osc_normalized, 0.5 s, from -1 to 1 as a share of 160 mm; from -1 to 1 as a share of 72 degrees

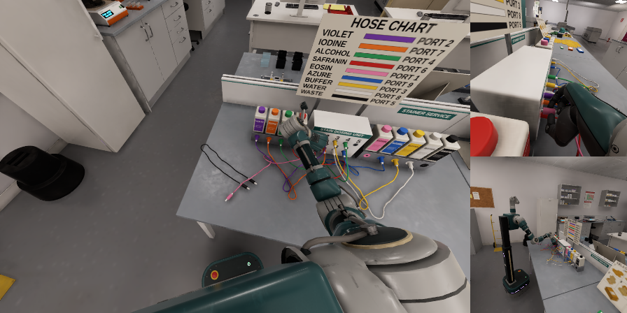R 495 -501 908, 33 -39 -86, -62 -78 11, 0, tips 11 37 105, 19 58 108, 6 45 63, -10 43 56, -22 42 51. Base. Head -15 56. Camera 117 -22 1515, 54 -14 -83, -26 -97 0

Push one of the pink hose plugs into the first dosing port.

[0.012, -0.021, 0.000, 0.000, 0.000, 0.000, 1.00, 0.006, 0.007, -0.007, 0.000, -0.001, 0.008, 0.000, 0.000, 0.000, 0.000, 0.000, 0.000, 0.000, 0.000, 0.000, 0.000, 0.000, 0.000, 0.000, 0.000]
